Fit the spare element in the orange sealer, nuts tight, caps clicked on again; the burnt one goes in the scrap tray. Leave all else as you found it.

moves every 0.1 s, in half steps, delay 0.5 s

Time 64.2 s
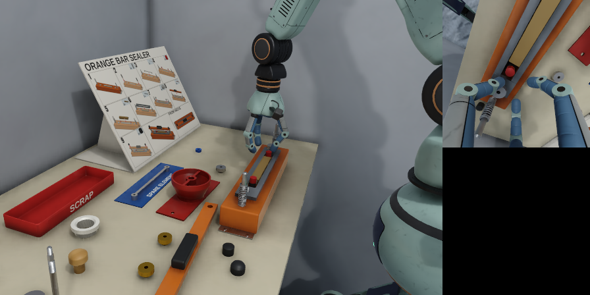C523 R536589473501600499406501533047t500465647i526515647m474515647e569454437

R455500475
R465500521t500499500
R498500568
R528500569
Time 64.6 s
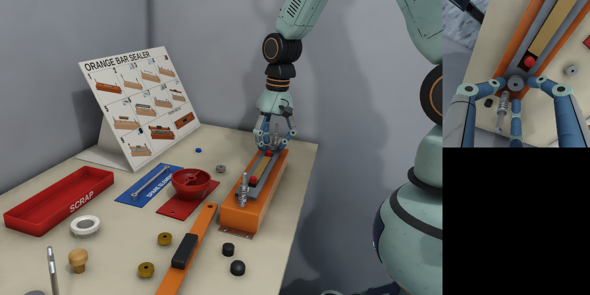C523 R542589476500600500406500533043t500471646i526515647m474515647e572454440

R541500532t500513498
R529502473t500511498
R502498440t500502500
R477498447
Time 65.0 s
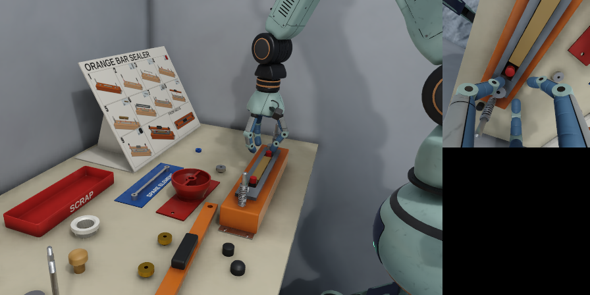C523 R536589473501600499406501533047t500465648i526515647m474515647e569454437

R458500477
R465500521t500499500
R497500569
R526500569
